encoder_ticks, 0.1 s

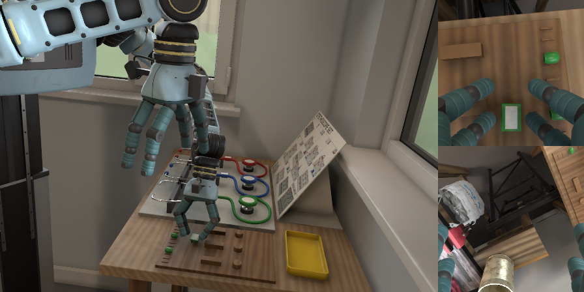R joints 81 17 -67 75 -104 108 144, 535 -69 334, 0 0 -100, 0 100 0, 112, tips 19 -66 131, 19 66 131, -19 66 131, -19 -66 131. L joints 33 55 -68 100 -114 48 -120, 424 181 32, 15 -38 -91, -93 -37 0, 30, tips 18 23 131, 19 -23 130, -19 -23 131, -19 22 131. Torso joints 844. Base. Camera 868 -474 522, -49 81 -31, 83 54 9
2974,2238,1289,2898,864,3271,3688,112,19,-66,131,19,66,131,-19,66,131,-19,-66,131,2420,2675,1274,3187,753,2594,688,30,18,23,131,19,-23,130,-19,-23,131,-19,22,131,844,0,0,2048

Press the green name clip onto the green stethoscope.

2974,2238,1289,2898,864,3271,3688,112,19,-66,131,19,66,131,-19,66,131,-19,-66,131,2418,2670,1273,3175,757,2590,680,25,18,21,131,19,-20,130,-19,-20,130,-19,20,131,844,0,0,2048
